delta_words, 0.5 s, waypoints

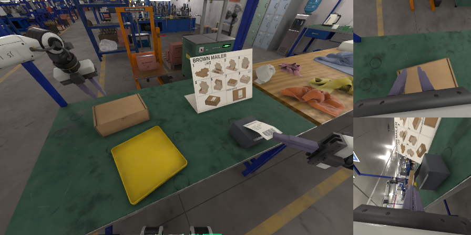R 375 368 256, -87 9 48, 8 100 -5, 0. L -386 338 489, 0 95 32, 91 -13 39, 37. Base. Head 0 46. Camera 483, 0 72 70, 100 0 0

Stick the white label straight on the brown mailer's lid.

R right 2 up 18 near 1 tipaway 1 tipleft 1 close 1 L right 0 B500500500 E500500
